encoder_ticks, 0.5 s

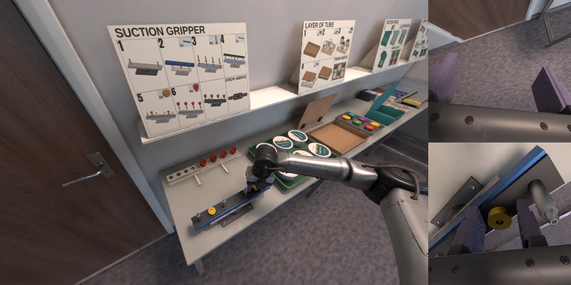R joints 77 63 -86 114 -98 86 79, 463 -326 97, 0 0 -100, -48 -88 0, 42. L joints 66 122 -40 137 -72 64 0, 293 457 370, 62 -4 -79, -34 -91 -22, 94. Torso joints 329. Base. Head -24 42. Camera 237 -34 636, 68 -30 -67, -41 -91 0
2929,2769,1075,3340,934,3026,2943,42,2797,3439,1597,3602,1225,2774,2049,94,329,0,0,2048,1776,2523

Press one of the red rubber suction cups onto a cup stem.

2985,2768,1115,3352,983,3096,2946,49,2797,3439,1597,3601,1225,2775,2048,94,329,0,0,2048,1777,2524
